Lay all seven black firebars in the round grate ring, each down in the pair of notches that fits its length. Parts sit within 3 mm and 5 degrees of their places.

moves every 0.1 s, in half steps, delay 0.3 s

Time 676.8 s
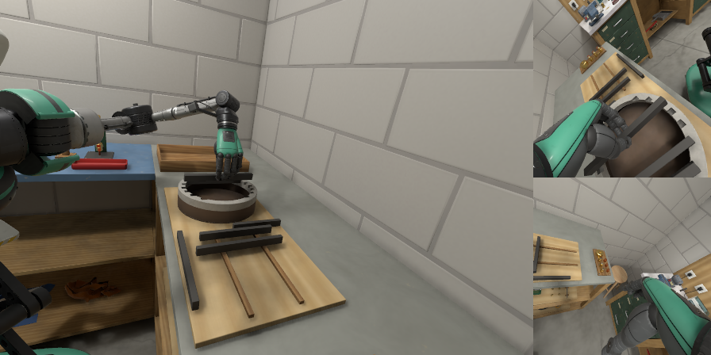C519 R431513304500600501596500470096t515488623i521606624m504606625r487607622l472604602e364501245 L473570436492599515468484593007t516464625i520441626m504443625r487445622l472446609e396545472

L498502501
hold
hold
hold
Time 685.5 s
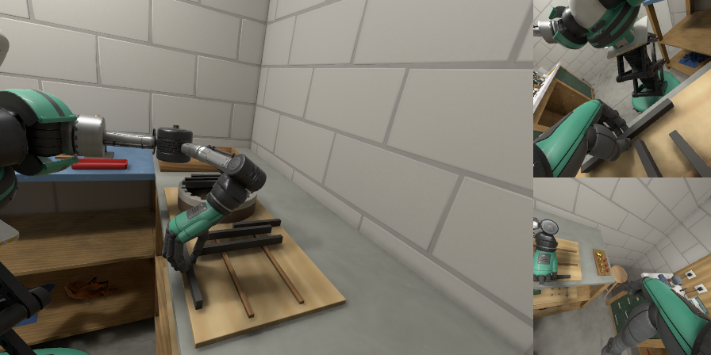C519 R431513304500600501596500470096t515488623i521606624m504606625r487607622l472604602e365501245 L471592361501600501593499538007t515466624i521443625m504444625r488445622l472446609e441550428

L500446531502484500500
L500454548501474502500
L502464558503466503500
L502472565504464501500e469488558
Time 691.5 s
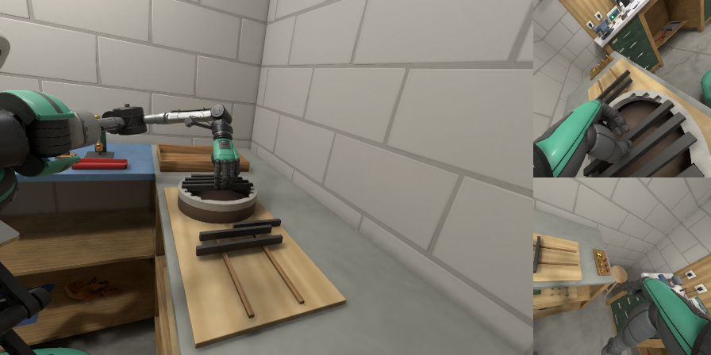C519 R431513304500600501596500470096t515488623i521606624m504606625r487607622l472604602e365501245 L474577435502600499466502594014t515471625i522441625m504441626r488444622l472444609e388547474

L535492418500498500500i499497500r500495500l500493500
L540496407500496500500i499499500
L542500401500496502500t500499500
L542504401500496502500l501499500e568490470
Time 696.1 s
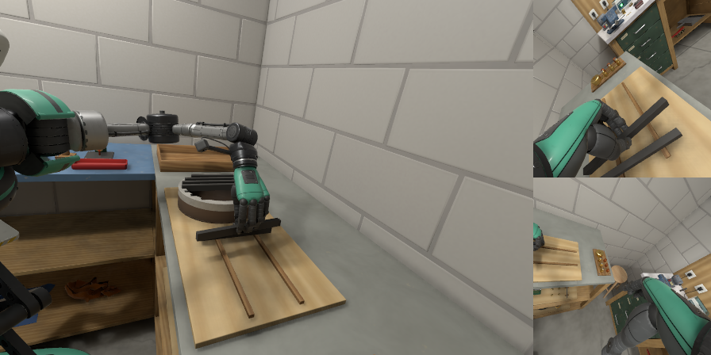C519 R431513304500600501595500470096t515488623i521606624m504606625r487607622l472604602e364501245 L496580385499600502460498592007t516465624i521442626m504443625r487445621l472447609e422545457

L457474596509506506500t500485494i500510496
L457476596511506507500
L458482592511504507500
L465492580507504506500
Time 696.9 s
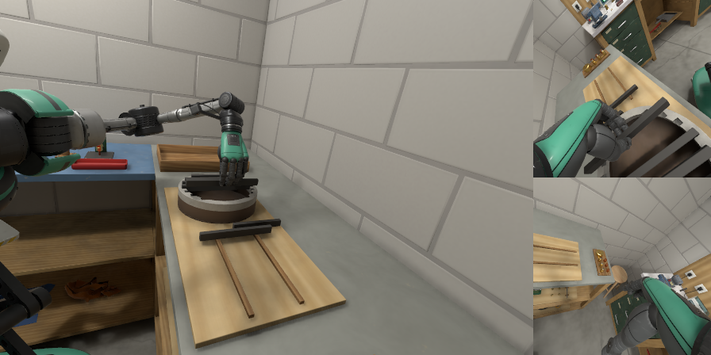C519 R431513304500600501596500470096t515488623i521606624m504606625r487607622l472604602e364501245 L478570425493599513467485593007t516465624i521442625m504443625r487445621l472447609e403545469

hold
Lt499485495m500504499
hold
hold
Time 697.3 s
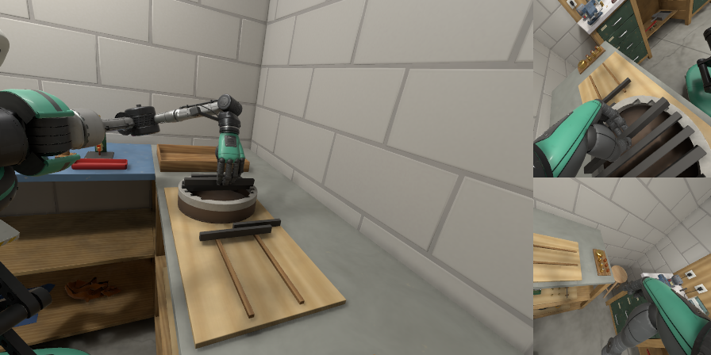C519 R431513304500600501595500470096t515488623i521606624m504606625r487607622l472604602e364501245 L476572430491598515468483593007t516465624i521442625m504443625r487445621l472447609e400545470

hold
hold
L500506498505502497500
L501516496510502494500
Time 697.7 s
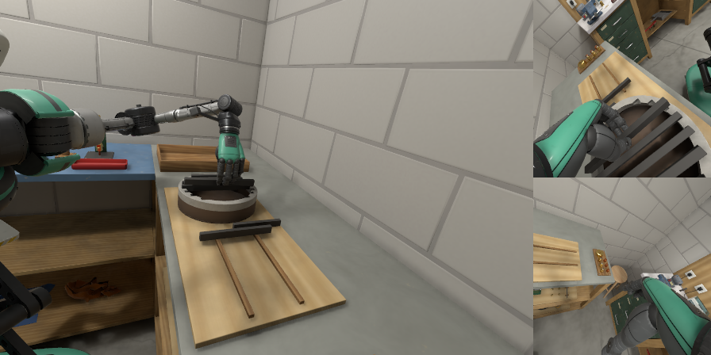C519 R431513304500600501596500470096t515488623i521606624m504606625r487607622l472604602e364501245 L476572430491598516468482593007t516465624i521442625m504444626r487445622l472447609e400545470

L500516498
L500512500
L498508500
L499506498
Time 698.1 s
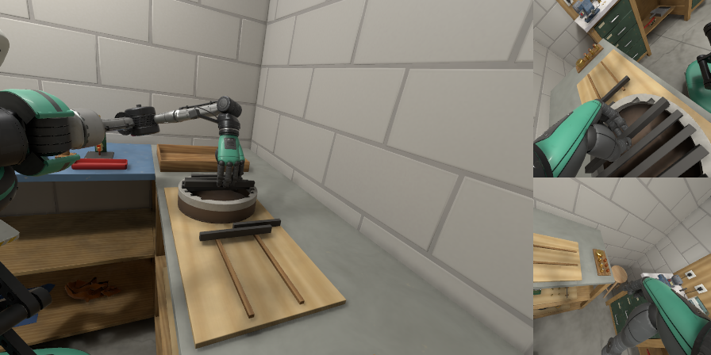C519 R431513304500600501596500470096t515488623i521606624m504606625r487607622l472604602e364501245 L476574430493598519469480593007t516465624i521442625m504444626r487445622l472447609e400545470

L500502498
L502502500
L502500499
L503500495
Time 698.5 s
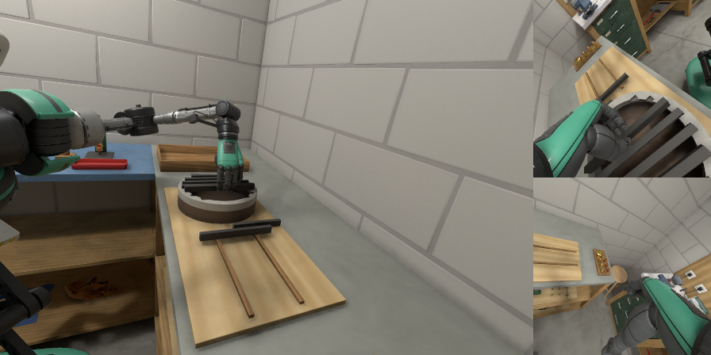C519 R431513304500600501596500470096t515488623i521606624m504606625r487607622l472604602e365501245 L476577430494598520469479593007t516465624i521442625m504444626r487445621l472447609e399545471

L501500494495500497500
L499498498489500493500
L497500503482500491500
L497502505478500490500e468508512
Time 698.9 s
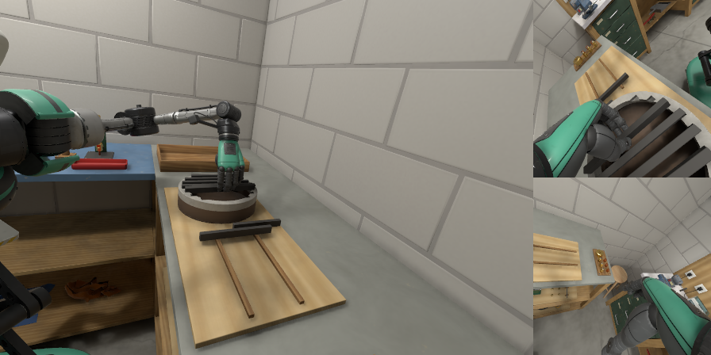C519 R431513304500600501595500470096t515488623i521606624m504606625r487607622l472604602e364501245 L477577429494598520469479593007t516465624i521442625m504444626r487445621l472447609e400545470

L496504507478500490500
L497504505482500491500
L497500503489500495500
hold
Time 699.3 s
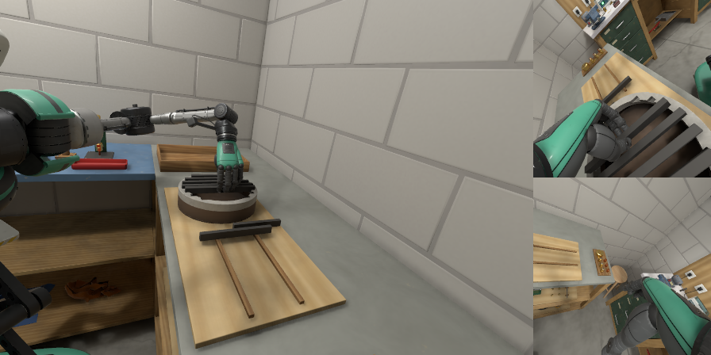C519 R431513304500600501596500470096t515488623i521606624m504606625r487607622l472604602e365501245 L477578429500600508468492594007t516465624i521443625m504444626r487445621l472447609e394546472

hold
hold
L500500498t499492498i499504499m500502499r500501500
Lt499500500i500500501m500501500r500500501
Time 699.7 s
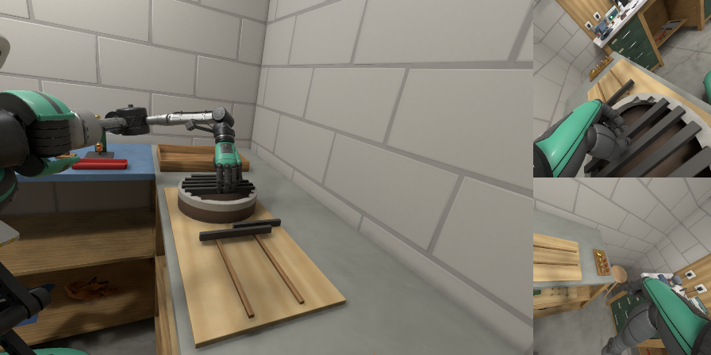C519 R431513304500600501595500470096t515488623i521606624m504606625r487607622l472604602e365501245 L477579430503600499468502595007t515465624i521443625m504444626r487445621l472447609e391547473

L501500496t500501500i500499500m500499500r500499500l500499500
L501498496t500501500i500498500m500498500r500498500l500498500
L501492496t500501500i500497500m500497500r500497499l500497500
L501482496t500502500i500497500m500496500r500496500l500496500
L502472492t500502499i500498500
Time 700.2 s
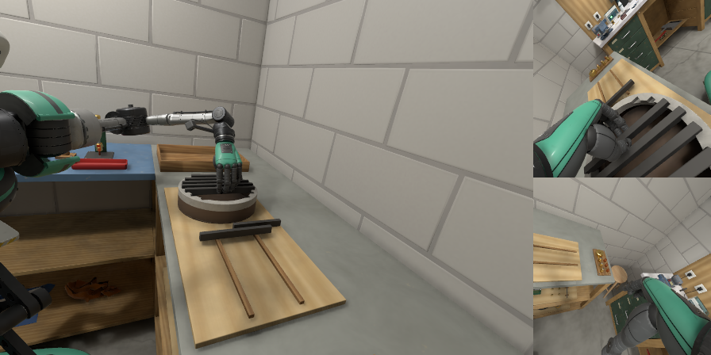C519 R431513304500600501596500470096t515488623i521606624m504606625r487607622l472604602e365501245 L477579429503600499468502595009t515467625i521442626m504444626r487445622l472447609e391547473

L506468485t500500499m500499500r500499500l500499500
L514474469502498500500t500502500i500497500m500495500r500494500l500493500
L524484448t500501500l499490500
L532492430500496502500l500493500
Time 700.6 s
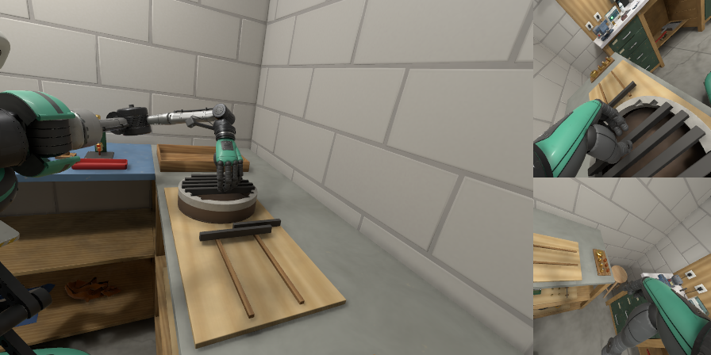C519 R431513304500600501596500470096t515488623i521606624m504606625r487607622l472604602e365501245 L477576428503600499468502595016t515470625i521439626m504440626r487441622l472443609e392546473

L537498419500496502500i500499500m500499500l500496500
L539506413500496502500e561492472
L539512413500494502500e559488472
L537520419500494502500e554490468
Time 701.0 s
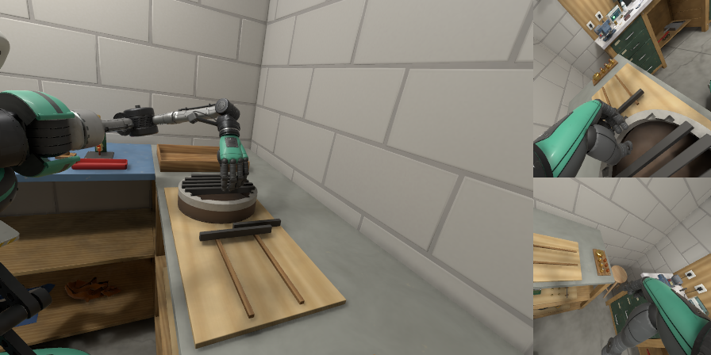C519 R431513304500600501595500470096t515488623i521606624m504606625r487607622l472604602e365501245 L482572418503600500466501594021t515471624i521436626m504435626r487435622l472434609e400546470

L533530428
L524536446500498500500
L514538469
L505530487500498500500
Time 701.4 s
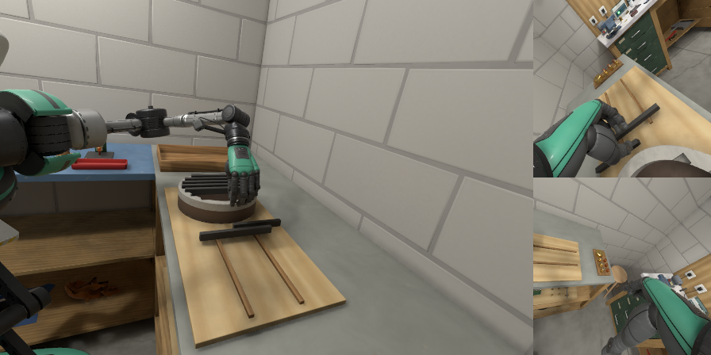C519 R431513304500600501595500470096t515488623i521606624m504606625r487607622l472604602e365501245 L490574400500600500463500593021t515471624i521436626m504435626r487435622l472433609e413544464

L501520496
L500510500
hold
hold
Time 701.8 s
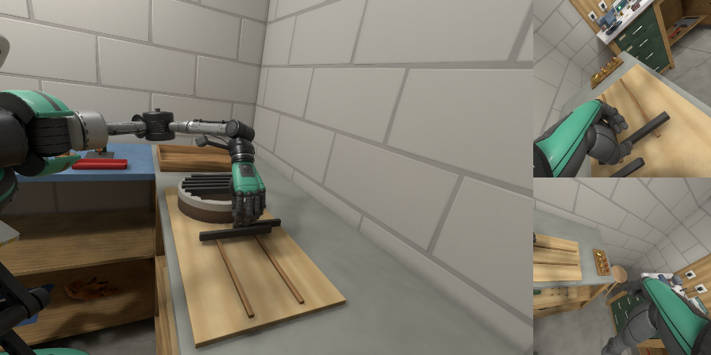C519 R431513304500600501596500470096t515488623i521606624m504606625r487607622l472604602e365501245 L494582392500600501462499592021t515471624i521436626m504435626r487435622l472433609e418545460

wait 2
L500508500
L500518500
L500526500
L500524500499500498500
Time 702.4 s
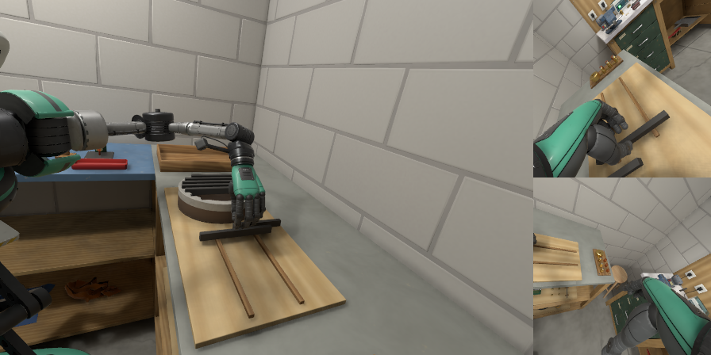C519 R431513304500600501596500470096t515488623i521606624m504606625r487607622l472604602e365501245 L494583392500600501461499592021t515471624i521436626m504435626r487435622l472433609e418545460

L500518500
L500514500
hold
hold
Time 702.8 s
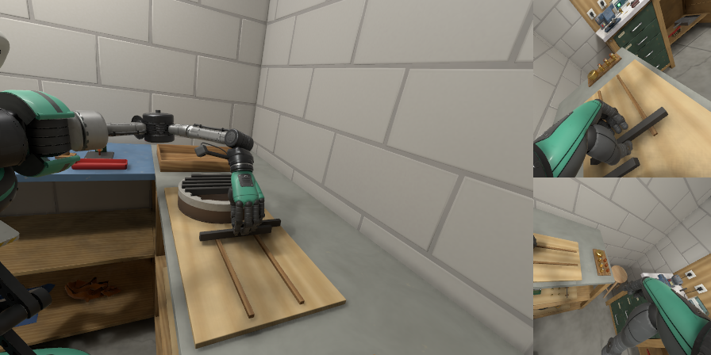C519 R431513304500600501596500470096t515488623i521606624m504606625r487607622l472604602e365501245 L494588392500600500461500592021t515471624i521436626m504435626r487435622l472433609e417546461

Lt500497500i500504500m500504500r500503500l500504500
Lt500495500i500506500m500506500r500505500l500506500
Li500506500m500506500r500505500l501506500
Lt500496500i500506499m500506499r500505500l501506500
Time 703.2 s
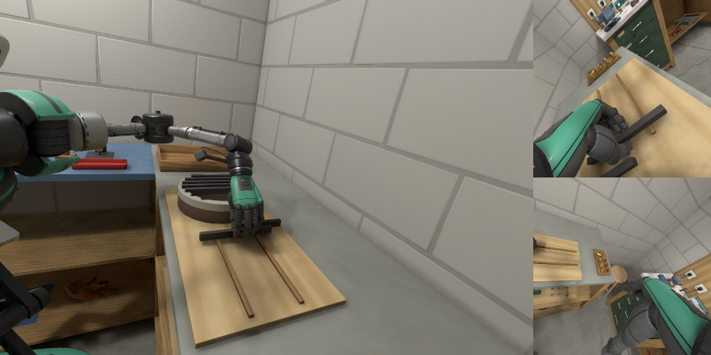C519 R431513304500600501595500470096t515488623i521606624m504606625r487607622l472604602e365501245 L494590392501600500461500592021t515471624i521436626m504435626r487435622l472433609e417547461

Lt500496500i500502499m500506499r500505500l500506500
Lt500501500m500501500r500506500l500506500
Lt500495498i500504499m500501499r500506500
Lt501488496i499507498m500502498r500502499
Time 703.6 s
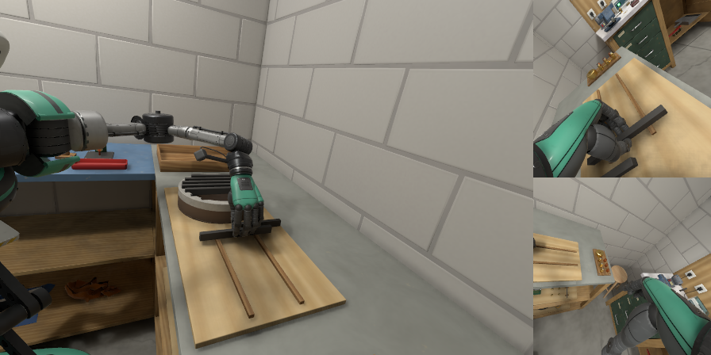C519 R431513304500600501595500470096t515488623i521606624m504606625r487607622l472604602e365501245 L494590392501600500461500592010t515467624i521441626m504442626r487441622l473440610e417547461

Lt501484495i499508498m500504498r501502499
L500492500r501502499
L500480502i500508497l500501500
L497462503500500500500
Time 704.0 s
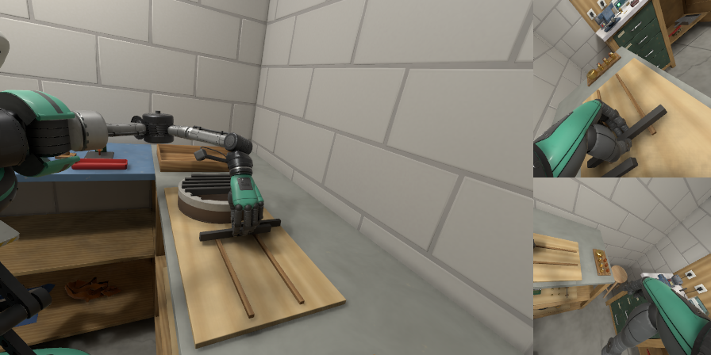C519 R431513304500600501596500470096t515488623i521606624m504606625r487607622l472604602e365501245 L494590392501600500461500592008t516467624i521443625m504443625r487445622l473446610e417547461

L494446509502500500500i500509497
L485434525503502503500
L478432546507504504500
L469448566509504504500
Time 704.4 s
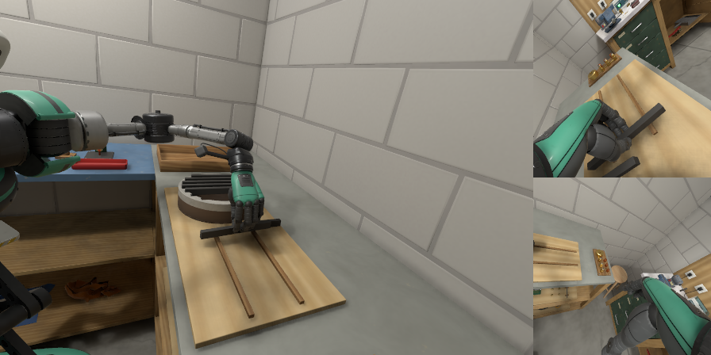C519 R431513304500600501595501470096t515488623i521606624m504606625r487607622l472604602e365501245 L494586392500600500461500592007t516465624i521443625m503444625r488445622l472446610e417546461

L461464581511504507500
L457476586512506509500
L460484583513506507500
L468492570511506507500
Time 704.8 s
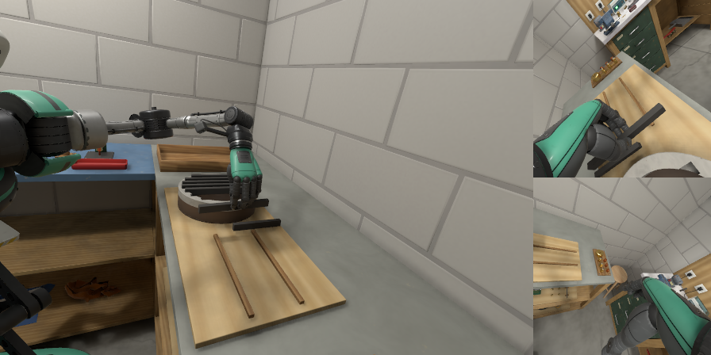C519 R431513304500600501596500470096t515488623i521606624m504606625r487607622l472604602e365501245 L490574401498600505463495593007t516465624i521443626m503444625r488445622l472447609e414544463

L473498555509504506500
L483506533507502504500
L492510516
hold
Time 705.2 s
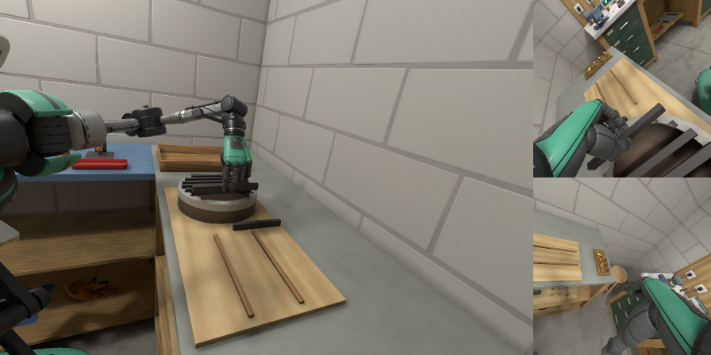C519 R431513304500600501596500470096t515488623i521606624m504606625r487607622l472604602e365501245 L481571419493599512468486594007t516465624i521443626m503444625r488445622l472447609e406544467

hold
hold
hold
hold
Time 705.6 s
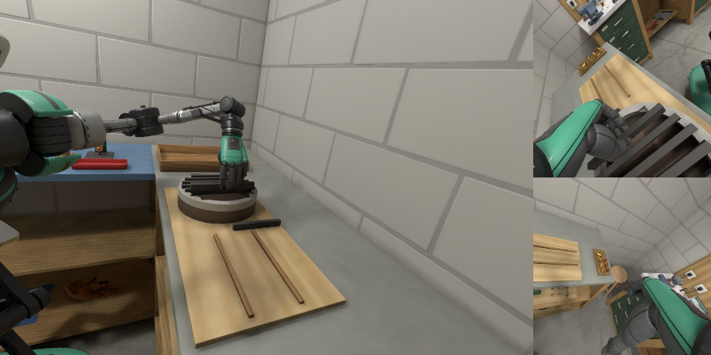C519 R431513304500600501595500470096t515488623i521606624m504606625r487607622l472604602e365501245 L479572424492598515469483593007t516465624i521443626m503444625r488445622l472447609e404545469

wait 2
L499506498504500501500
L499514496508500500500
L501516496
L500512498
L498508500
L498506500
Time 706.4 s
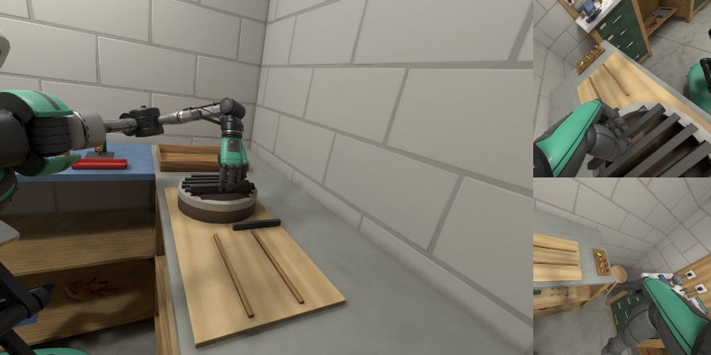C519 R431513304500600501596500470096t515488623i521606624m504606625r487607622l472604602e365501245 L479574423491598518469480593007t516465624i521443626m503444625r488445622l472447609e404545468

L502502500t499486495m501503499
L502502500
L503502497
L501502494
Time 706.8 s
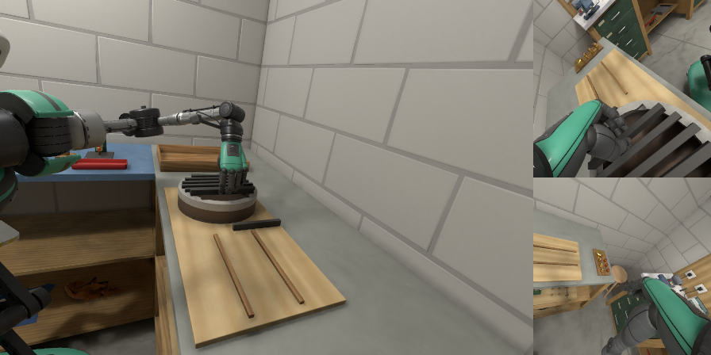C519 R431513304500600501596500470096t515488623i521606624m504606625r487607622l472604602e365501245 L479576423492598519469479593007t516465624i521443626m503444625r488445622l472447609e404545468

L501500496495500497500
L499498498489500495500
L498498501482500491500
L497500505478500490500
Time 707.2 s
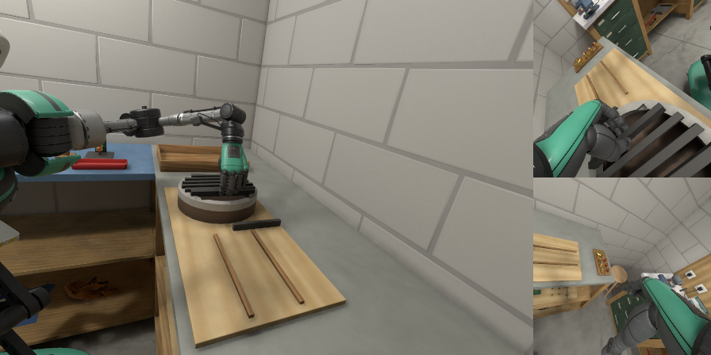C519 R431513304500600501596500470096t515488623i521606624m504606625r487607622l472604602e365501245 L480577423491598519469479593007t516465624i521442626m504443625r488445622l472447609e405545468

L496504507478500490500
L497506505482500491500
L497502503
hold
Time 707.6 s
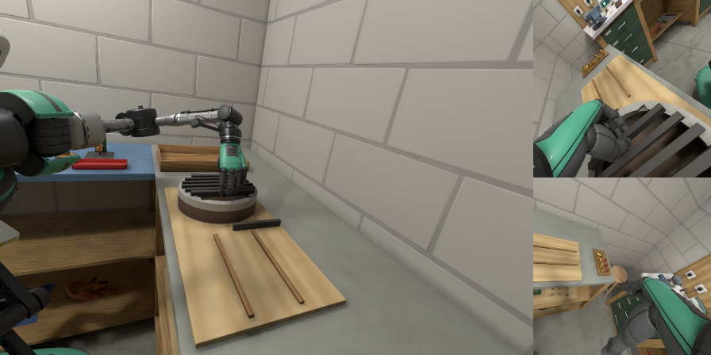C519 R431513304500600501596500470096t515488623i521606624m504606625r487607622l472604602e365501245 L480578423497600507468492594007t516466624i521443626m504444625r488445622l472447609e400546470

L498500500500500500500
hold
hold
L500502498t500490497i499506498m500502499r500502499
Lt500497499i500502499m500501500r500501500
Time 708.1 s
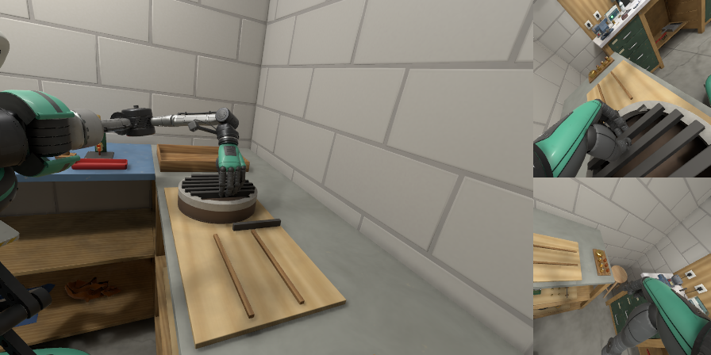C519 R431513304500600501595500470096t515488623i521606624m504606625r487607622l472604602e365501245 L479579423501600499468501595007t515466624i521443626m504444625r488445622l472447609e396546472

L501500496t500501500i500499500m500499500r500499500l500499500
L501498496t500501500i500498500m500498500r500498500l500498500
L501492496t500501500i500498500m500497500r500497500l500497500
L501482496t500501500i500497500m500497500r500497500l500497500
L503466495t500501499i500497500m500497500r500497500l500497500
L510458492
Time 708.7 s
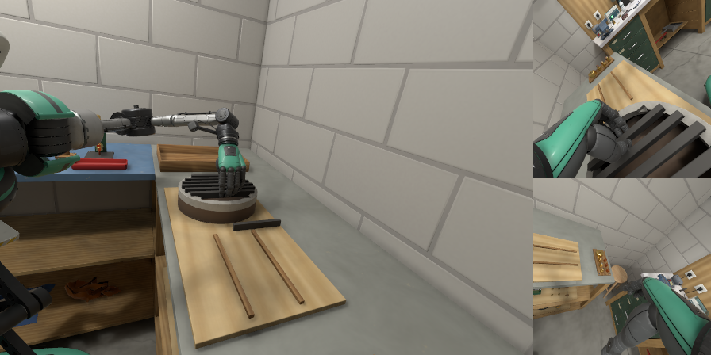C519 R431513304500600501596500470096t515488623i521606624m504606625r487607622l472604602e365501245 L480579423501600499468501595011t515468624i521442626m504443625r488445622l473446609e396546472

L526464486500498500500t500502500i500495500m500495500r500493500l500493500
L547478477500496502500i500496500l499491500
L567498465500494502500l500493500e566490469
L581516459502494500500l500496500e570486462
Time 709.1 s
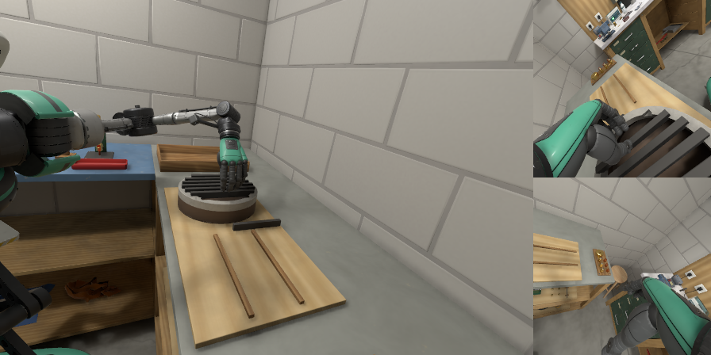C519 R431513304500600501595500470096t515488623i521606624m504606625r487607622l472604602e365501245 L481573422501600499468501595016t515470624i521439626m504439625r488441622l472442609e399546471

L583532457502494500500
L576544462500494500500t500499500
L555552473i500501500
L533552484500498498500
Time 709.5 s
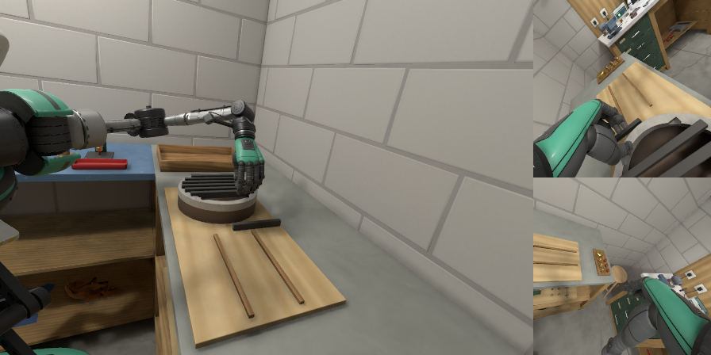C519 R431513304500600501596500470096t515488623i521606624m504606625r487607622l472604602e364501245 L494571415500600499464501593021t515472624i521435626m504435625r488435622l472434609e411544464

L514540493500498498500
L505524497
L500512500
hold
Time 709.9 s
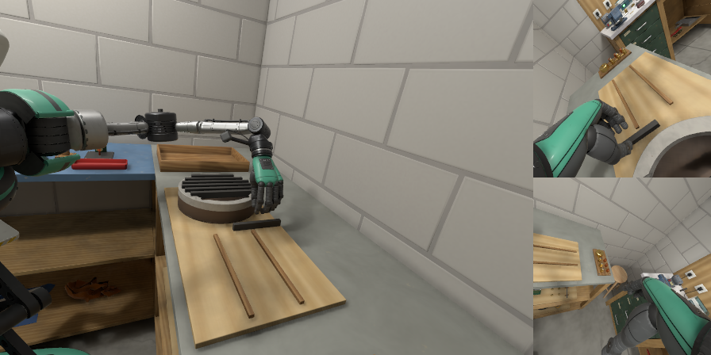C519 R431513304500600501596500470096t515488623i521606624m504606625r487607622l472604602e364501245 L506582409499600500462500592020t515471624i521435626m504435625r488435622l472433609e421545457

hold
hold
hold
L500508500
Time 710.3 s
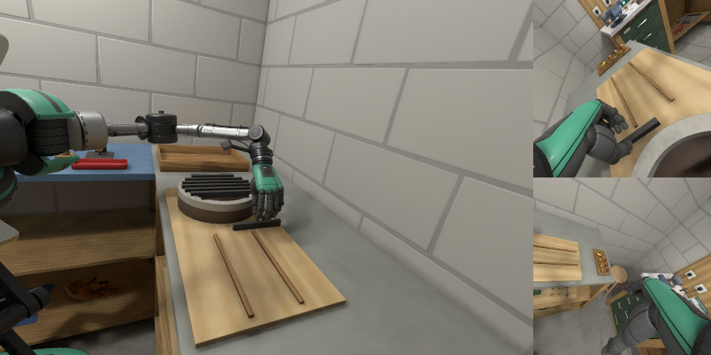C519 R431513304500600501595500470096t515488623i521606624m504606625r487607622l472604602e364501245 L507585408500600500461500592020t515471624i521436626m504435625r488435622l472433609e421546457

L500520500
L500526500
L500524500
L498520500
L498514500
L500506500
